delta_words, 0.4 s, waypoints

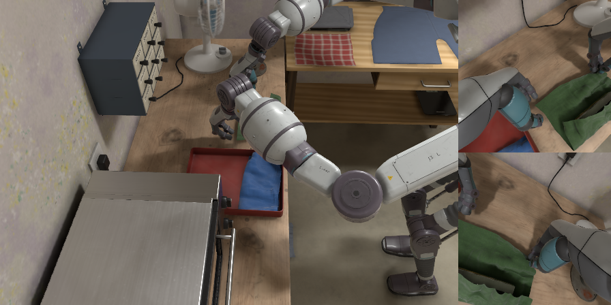R 33 991 1207, 26 96 -10, -94 27 22, 0, tips 21 48 154, 31 62 155, 6 59 153. L -13 978 989, 44 90 9, 86 -39 -32, 43, tips 22 -26 153, 30 -90 155, 6 -91 154. Base. Camera 1855, -3 74 67, 100 4 0

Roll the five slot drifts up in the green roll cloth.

R right 11 up 20 away 5 tipnear 5 ccw 11 tipright 2 open 1t503523491i498484494m500495497 L right 0 open 1t500500500i500500500m500500500 B500500500
